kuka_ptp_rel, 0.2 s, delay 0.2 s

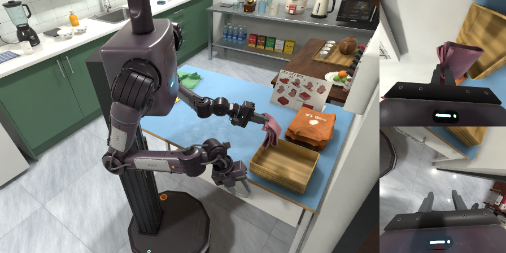R joints -25 0 12 131 -40 -76 -57, 399 -238 979, 46 0 -89, 89 0 46, 46. L joints -11 19 -43 116 45 -26 -88, 503 103 1031, 95 0 -32, -32 0 -95, 9. Torso joints 872. Base. Camera 348 -811 1739, -15 76 -63, 99 15 -6

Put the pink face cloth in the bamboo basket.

R: PTP_REL {A1 -0.11, A2 0.11, A3 -0.08, A4 0.10, A5 0.07, A6 0.03, A7 0.08}
L: PTP_REL {A1 -0.05, A2 0.01, A3 -0.08, A4 -0.05, A5 0.15, A6 0.29, A7 -0.10}
L: GRIP(4.6)
SET_base({forward 7.7, left -1.7, turn_left -1.01})
